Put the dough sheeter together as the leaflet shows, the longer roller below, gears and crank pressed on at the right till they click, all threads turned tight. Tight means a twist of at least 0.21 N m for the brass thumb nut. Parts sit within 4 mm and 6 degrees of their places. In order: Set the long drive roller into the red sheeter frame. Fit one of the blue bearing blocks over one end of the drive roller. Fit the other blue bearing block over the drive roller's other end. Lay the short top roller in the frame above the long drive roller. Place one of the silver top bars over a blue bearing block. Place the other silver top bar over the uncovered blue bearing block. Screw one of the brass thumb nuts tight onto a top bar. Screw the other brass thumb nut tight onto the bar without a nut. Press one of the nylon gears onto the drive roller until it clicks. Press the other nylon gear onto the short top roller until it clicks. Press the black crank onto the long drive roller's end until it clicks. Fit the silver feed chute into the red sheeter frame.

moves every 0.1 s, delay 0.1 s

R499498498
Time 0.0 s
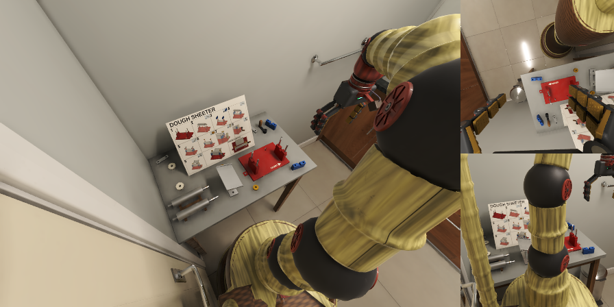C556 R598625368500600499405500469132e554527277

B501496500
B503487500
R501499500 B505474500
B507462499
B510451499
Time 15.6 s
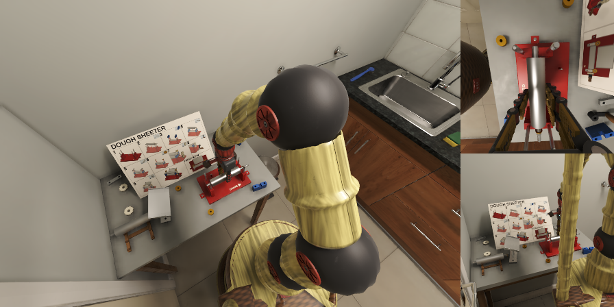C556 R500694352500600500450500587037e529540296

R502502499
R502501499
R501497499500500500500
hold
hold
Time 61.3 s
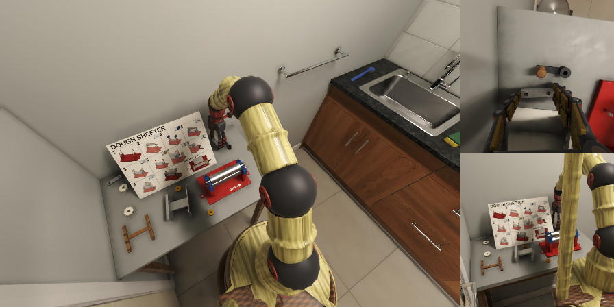C556 R486706413494600496562501422071e518571339

R516447476500503500500
R520451470499503500500
R522456465499503499500
R524460463498503499500
R526464460498503500500
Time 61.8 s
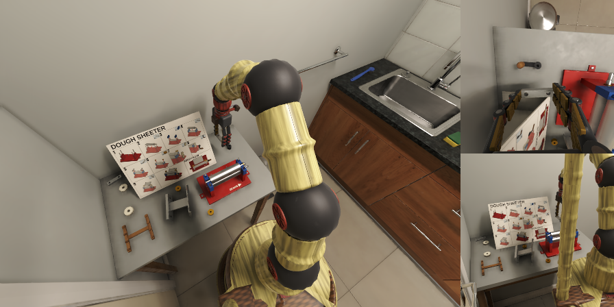C556 R494682400494600497558501419071e525553323

R528466458498503500500
R529470456499503500500
R530472454499504499500
R531478452499504499500
R530484453499503499500
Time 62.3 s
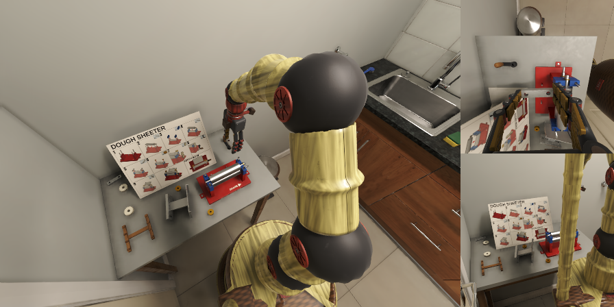C556 R508667379494600497553501415071e535538300

R527498459498503500500
R522510467
R514515480
R506511492499501499500
R502505498
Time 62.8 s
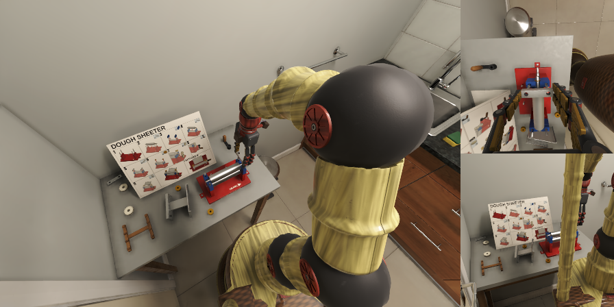C555 R518669364493600496550500413071e541534286

hold
hold
hold
hold
hold
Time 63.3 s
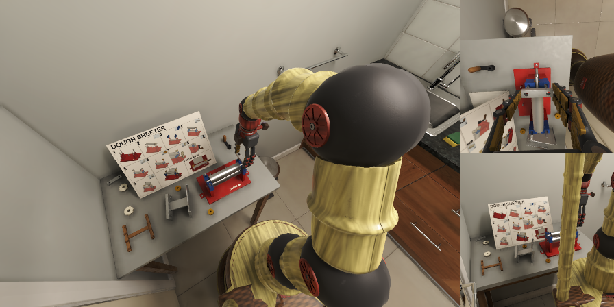C555 R518670363494600496549499413071e541534287

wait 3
R501498499
hold
hold
R501499500
R500501499501500500500
R500503499
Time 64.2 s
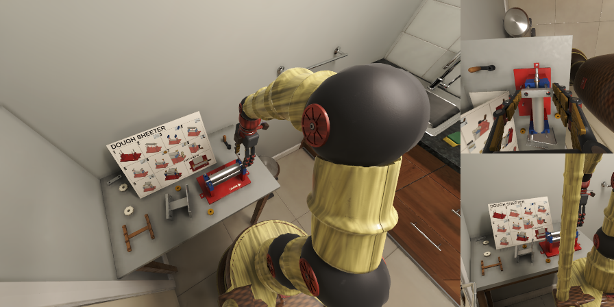C556 R518670363494600496549499413071e541534287

R500505499
R501505499
R501505499
R501504499
R501504499
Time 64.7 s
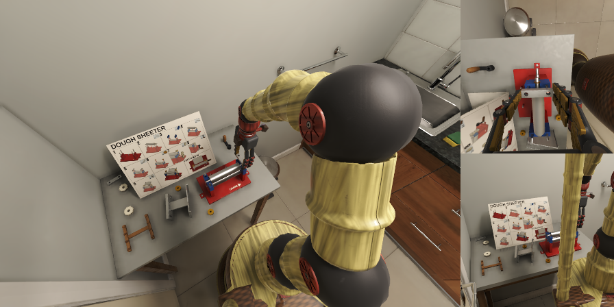C556 R518673363494600497549500413071e540535288

R501504499
R501505499
R501505499
R501505499
R501504499
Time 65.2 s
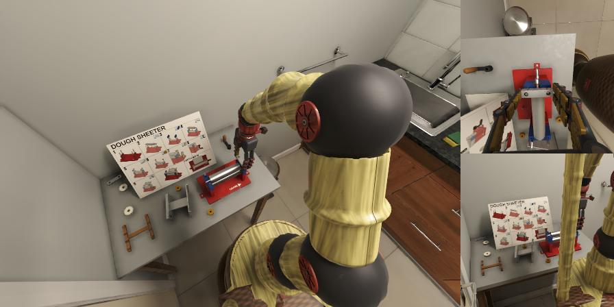C556 R518676363494600497549500413071e540536290

R501504499
R501504499
R501505500
R501505500
R501504499
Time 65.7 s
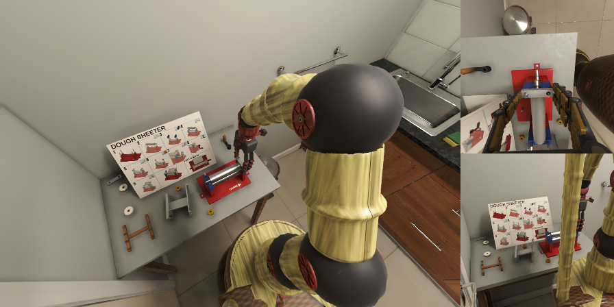C556 R518679363494600497549500413071e539537292

R501502499
R501498499
hold
hold
hold
hold
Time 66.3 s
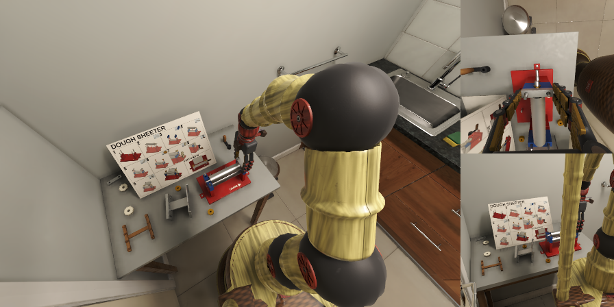C556 R518680363494600497549500413071e539537293

hold
R501499499500500500514
hold
hold
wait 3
R501497500
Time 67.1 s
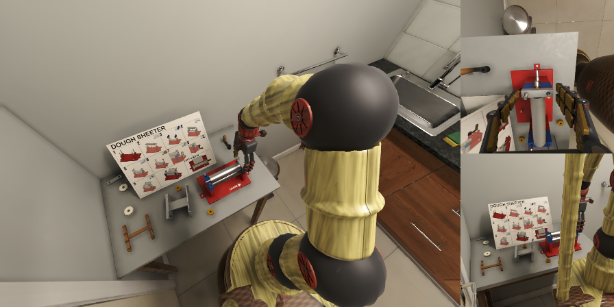C556 R518680363494600496549500413085e539537293

R501489499
R500480498
R488475490
R474475480
R464478470
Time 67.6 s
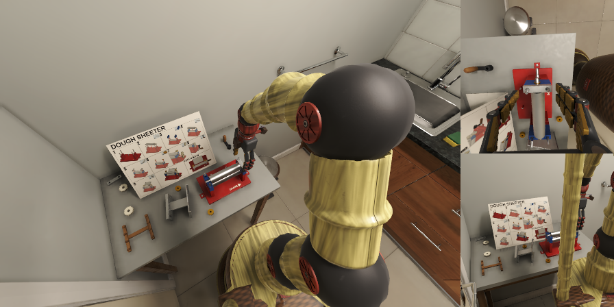C556 R516674362494600497549500413085e539535288

R460480465
R462485459
R464488456
R467491453
R467492453
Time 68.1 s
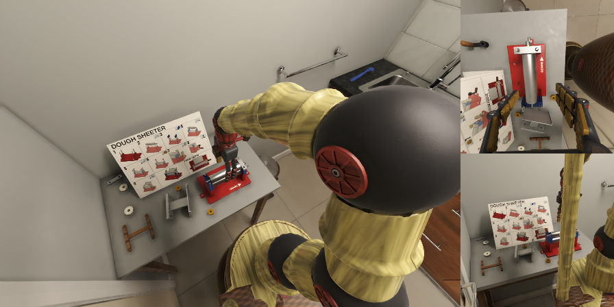C555 R497666344495600498549500413085e540531273

R467493453
R466495453
R465496454
R463496455499501502500
R461497457499504502500
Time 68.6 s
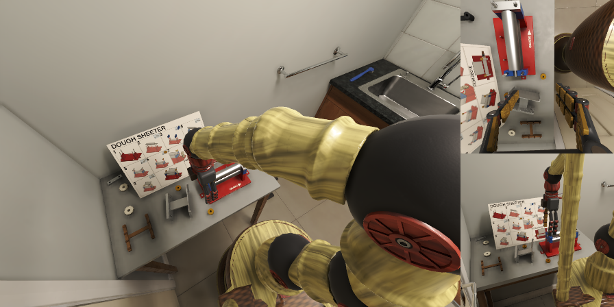C555 R478663319496600498549501413085e544530264

R459498458499508503500
R456500462500512503500
R455500467501515503500
R455501474501517504500
R455501480500519505500
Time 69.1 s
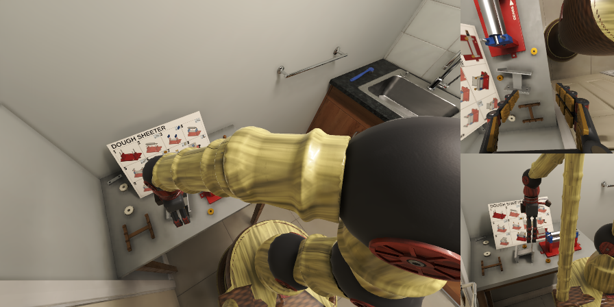C555 R458663302493600502535504406085e539530265

R455502486500519505500
R454503492501519505500
R454504498501519505500
R454504503501519505500
R455505508501519505500
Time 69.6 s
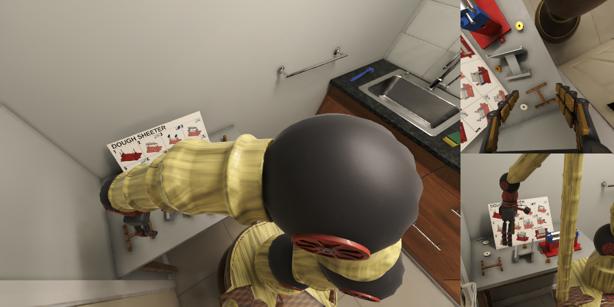C555 R435664296488599508501508400085e525533268

R456505512501519506500
R457506516501519506500
R458506520501519507500
R459507523501519507500
R460507525501519507500
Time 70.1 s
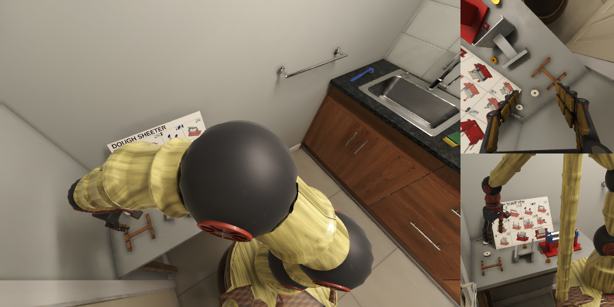C555 R412668302484598514468508406085e507539272

R462508527501518507500
R463509529501518507500
R463510532501518507500
R462511535501517507500
R461513537501513506500
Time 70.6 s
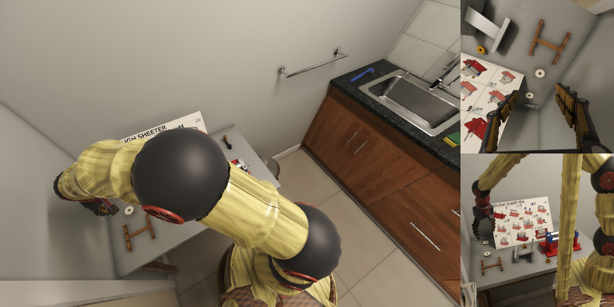C555 R392673316480596521438504421085e491548277

R461514539501509505500
R463516540501505504500
R465518540501503503500
R467522540
R469526539
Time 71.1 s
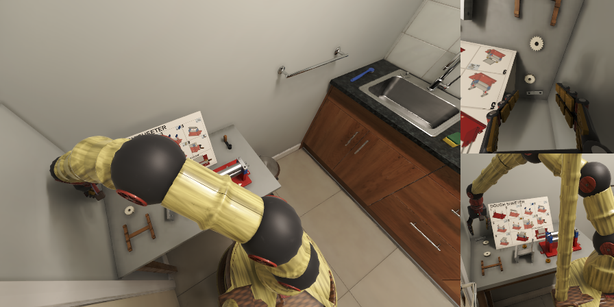C555 R373681335478594525427501432085e475562287

R472531537
R477533533
R485529524
R492523515
R497511506
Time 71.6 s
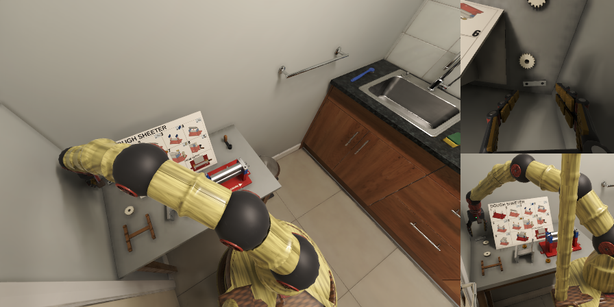C556 R360697352478594525427501432085e462582297

hold
hold
hold
hold
R502507504
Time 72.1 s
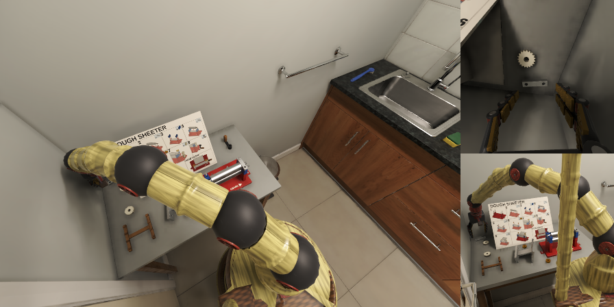C555 R358700353477594525427500432085e461585299

R502516506500501500500
R503523505
R501521502
R502514501
R502507500
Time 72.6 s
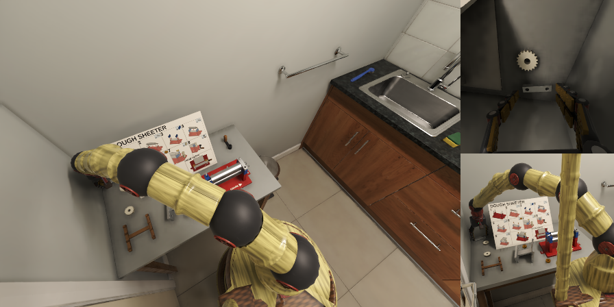C556 R358710355477594525426500433085e459591300

hold
R502499499
hold
hold
R501498499500500500460
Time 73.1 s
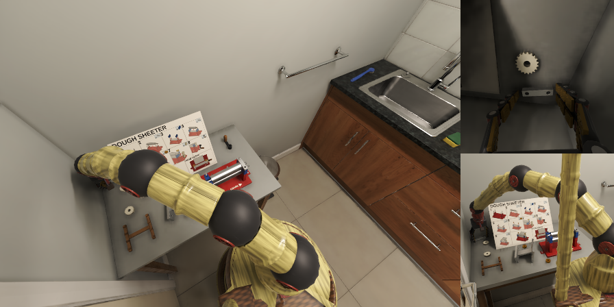C556 R358711356477594525426500433085e458592301

R501498499500500500460
R501498499500500500460
hold
R502498499500500500460
R502497499500500500460
R502498499500500501490
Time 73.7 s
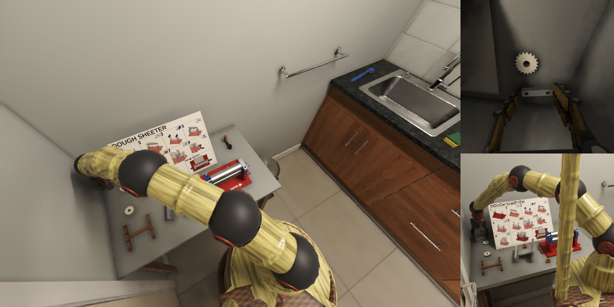C556 R358711356477594525426500433072e458592301

R501498500500500501490
R502498500500500500490
hold
R502491499
R502480499
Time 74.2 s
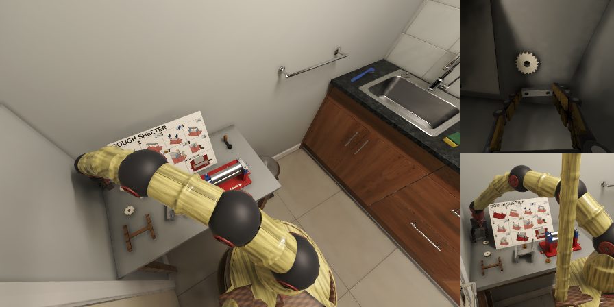C556 R358711356477594525426500433071e459591301

R502463499
R502449499
R504441498
R505439496
R508440492
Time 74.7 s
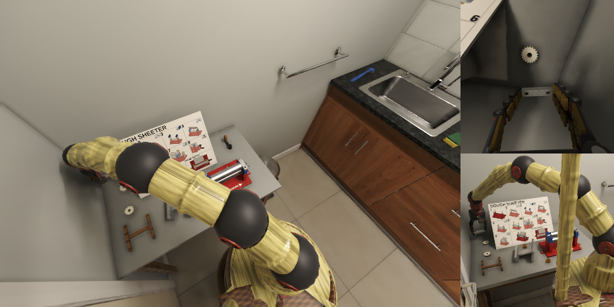C556 R359693355477594525426500432071e463581299

R512442486500499499500
R519449478500496499500
R528459469499491498500
R538474465498487497500
R547487467498484496500
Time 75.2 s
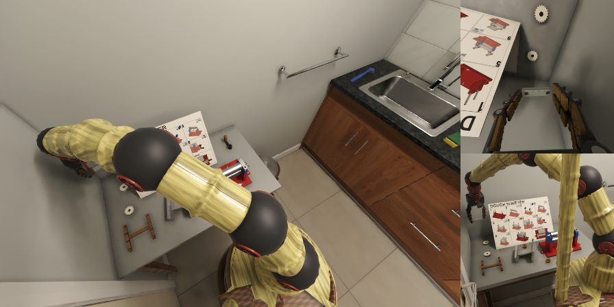C556 R368665345475594523432500426071e479558290

R553497475498483496500
R558499485498482497500
R560497495498482497500
R561494503499482497500
R560491508499482497500
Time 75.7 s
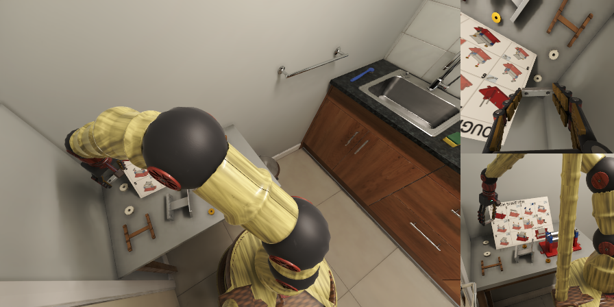C555 R392663337474595514455501411071e495547287

R559489511499482498500
R558488512499482498500
R559488513499482499500
R559489513499483499500
R560492511499483499500
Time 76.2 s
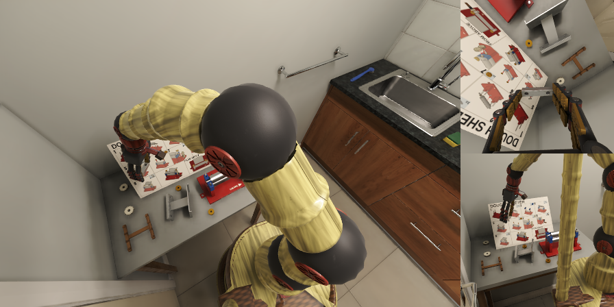C555 R421659343472596504486500401071e514538286

R560496508499482500500
R561499505499482500500
R561503502500482501500
R560506499500482501500
R560511495500482501500
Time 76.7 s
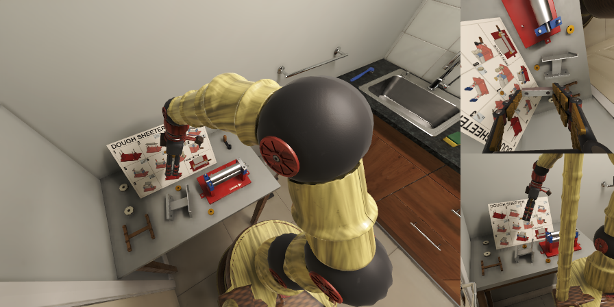C556 R450657346471595494517499401071e529535282

R558514492500482501500
R554518489500483502500
R548518488500485502500
R535517490500489501500
R519513494
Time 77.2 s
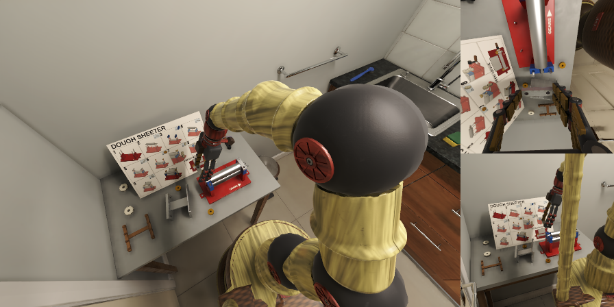C555 R477665343469594485545501411071e537535280

R507509498
hold
hold
hold
hold
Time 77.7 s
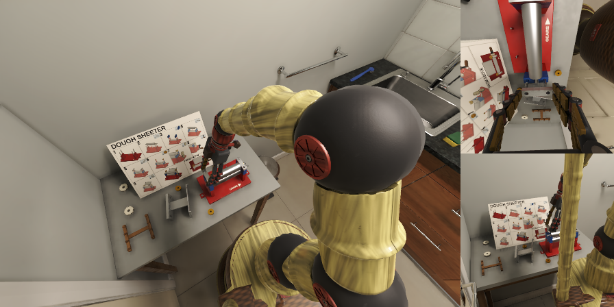C556 R482669341470594484549500413071e538536280

hold
hold
hold
hold
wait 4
R501499500499499500500
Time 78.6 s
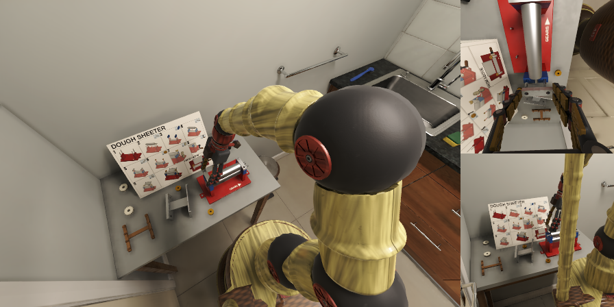C555 R482669341470594484549500413071e537536281

R501501502498498500500
R501503503498498501500
R501504502
R502504500
R502504499
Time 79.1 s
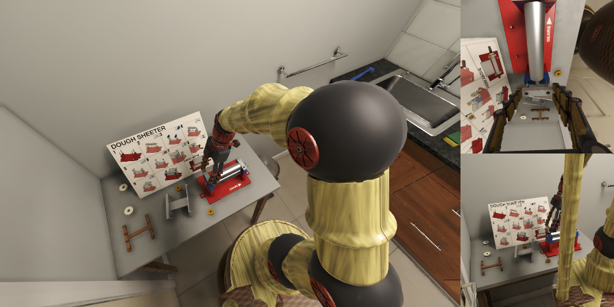C556 R482671342470593480551499414071e536537284

R501504499
R501504499
R501504499
R501504499
R502504499
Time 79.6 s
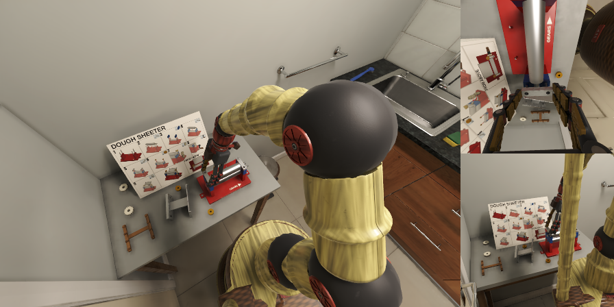C556 R482674342470593481551499414071e535538285

R502504500
R502504500
R501505499
R501505499
R502505499
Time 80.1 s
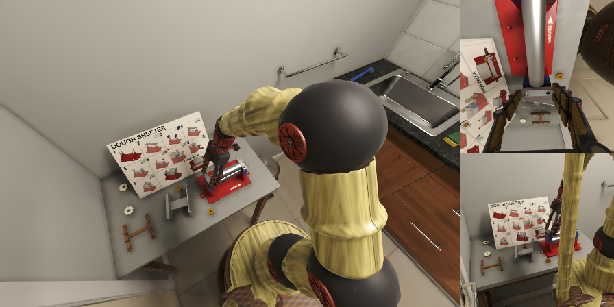C555 R482677342470593481551499414071e535539287

R502504499
R502504499
R502503499
hold
R501498499
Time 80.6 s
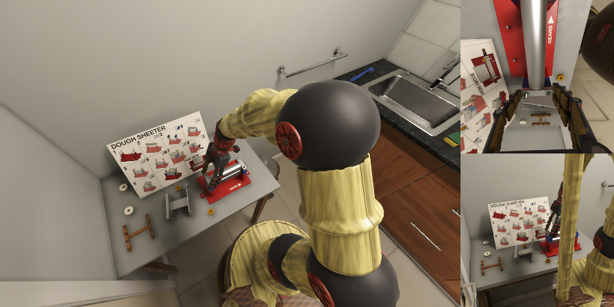C555 R482679342469593481551499414071e534539289

hold
hold
hold
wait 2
R502499500499500500512
hold
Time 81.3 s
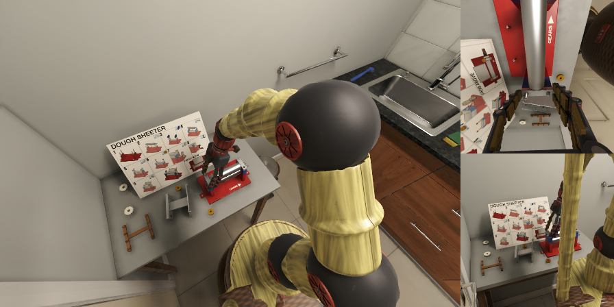C556 R482679342470593481551499414071e534539288

R502499499500500500500
hold
R501498500
hold
R501493500
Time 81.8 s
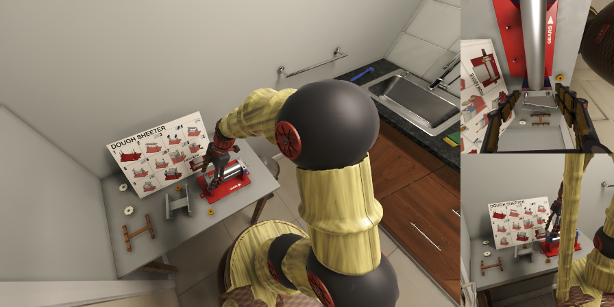C555 R482679342470593481551499414084e534539289

R501485499
R495476499501500499500
R483472499502500497500
R468475501503500495500
R456482502504500493500
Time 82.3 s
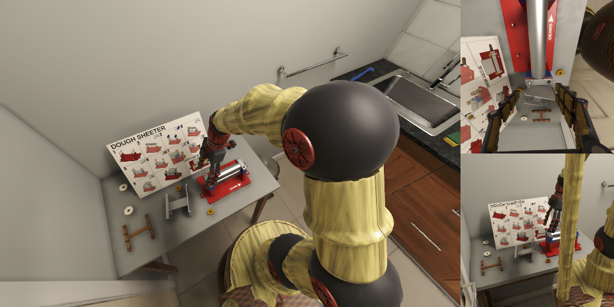C555 R477670343472595483551499414084e534537284

R450494502504500493500
R449503502504500493500
R452513502504501494500
R457523501504501494500
R464533500505500494500
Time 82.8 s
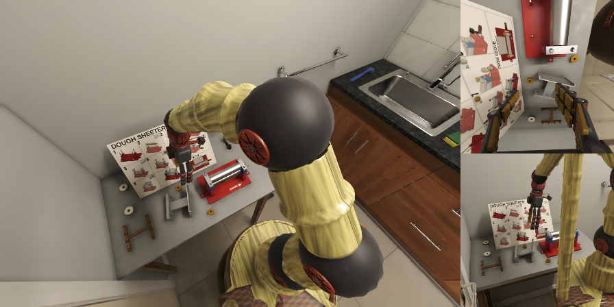C556 R452671344486599490550498414084e522539289

R472541500505500494500
R481545501505501494500
R489547500505501494500
R496542500504500496500
R500531499503500498500
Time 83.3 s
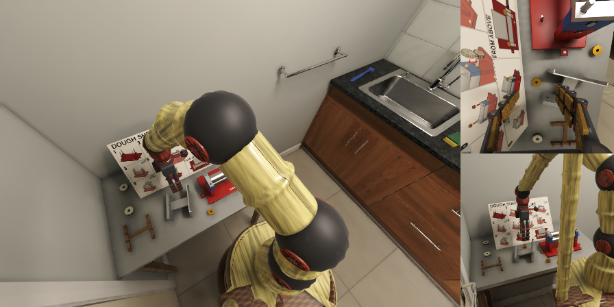C556 R440693344499600498550499413084e503550297

R502517500
R503507499501500500500
hold
hold
hold
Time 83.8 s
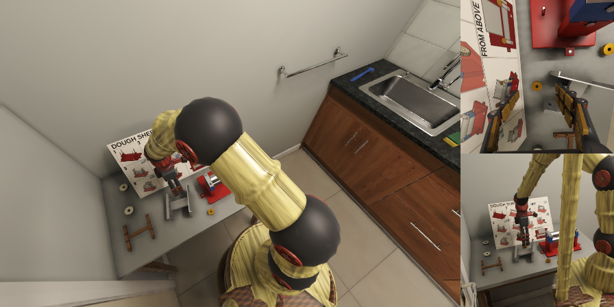C556 R440700344500600500550500413084e498554299

hold
R501498499500500500460
R502498499500500500460
R502498500500500500460
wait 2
R501498499500500500464
hold
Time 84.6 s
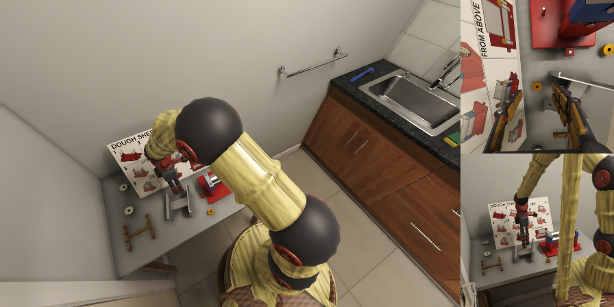C556 R441700344500600500550500413061e498554299

hold
hold
hold
R502503500
R503511500
